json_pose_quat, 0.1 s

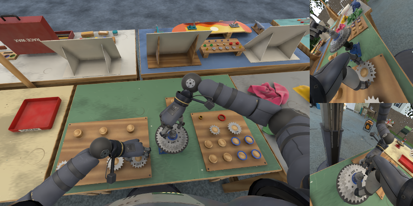R 350 -101 166, -24 -8 -97, -51 86 5, 31, tips 16 16 107, 16 78 108, 6 44 74, -10 40 66, -21 40 59. L 293 60 40, 1 -2 -100, -20 98 -2, 64, tips 15 -9 125, 23 -87 126, 6 -90 125, -10 -42 58, -22 -41 53. Base. Head -5 55. Camera 122 -6 720, 57 -5 -82, -8 -100 0
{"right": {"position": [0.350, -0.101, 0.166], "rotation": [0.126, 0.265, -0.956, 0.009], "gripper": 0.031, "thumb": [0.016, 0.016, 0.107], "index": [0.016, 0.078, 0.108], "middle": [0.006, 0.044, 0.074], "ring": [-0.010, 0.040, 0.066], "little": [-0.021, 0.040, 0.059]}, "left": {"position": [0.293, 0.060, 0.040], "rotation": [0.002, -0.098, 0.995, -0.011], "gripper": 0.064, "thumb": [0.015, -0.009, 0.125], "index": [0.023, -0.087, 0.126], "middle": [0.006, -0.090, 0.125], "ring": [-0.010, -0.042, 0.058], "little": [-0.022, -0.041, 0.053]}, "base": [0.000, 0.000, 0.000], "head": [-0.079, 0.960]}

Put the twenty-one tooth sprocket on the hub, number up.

{"right": {"position": [0.351, -0.101, 0.192], "rotation": [0.127, 0.264, -0.956, 0.009], "thumb": [0.016, 0.015, 0.107], "index": [0.015, 0.078, 0.108], "little": [-0.021, 0.039, 0.059]}, "left": {"position": [0.294, 0.061, 0.038], "rotation": [0.002, -0.098, 0.995, -0.012], "gripper": 0.049, "thumb": [0.016, -0.021, 0.124], "index": [0.024, -0.083, 0.126], "middle": [0.006, -0.082, 0.124], "ring": [-0.010, -0.043, 0.056], "little": [-0.022, -0.041, 0.051]}}
